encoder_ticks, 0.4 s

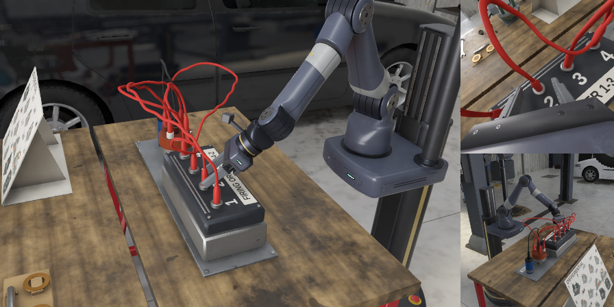R joints -21 43 85 -66 34 97, 649 100 164, 66 -30 -69, -42 -91 -1, 60. Torso joints 508. Base. Camera 1002 1025 779, -36 -80 -49, -92 39 3
1813,2536,3017,1301,2437,3150,60,508,0,0,2048

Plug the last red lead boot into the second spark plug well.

1803,2513,3033,1310,2447,3147,60,508,0,0,2048
